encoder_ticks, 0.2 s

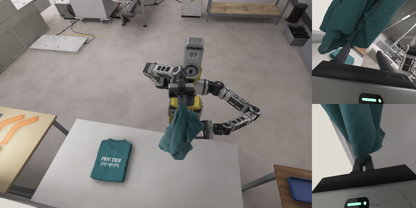R joints 152 10 -107 59 -99 50 -126, 557 -22 840, 98 18 0, -18 98 0, 8. L joints 86 55 -73 106 -15 24 -43, 486 53 522, 27 -96 11, -87 -20 45, 77. Torso joints 485. Base. Camera 940 -22 1391, -57 -17 -81, -20 98 -6
3775,2162,830,2724,925,2612,617,8,3022,2674,1223,3252,1877,2325,1562,77,485,0,0,2048

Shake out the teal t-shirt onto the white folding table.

3775,2163,831,2726,924,2610,616,4,3061,2661,1184,3247,1894,2314,1650,77,485,0,0,2048
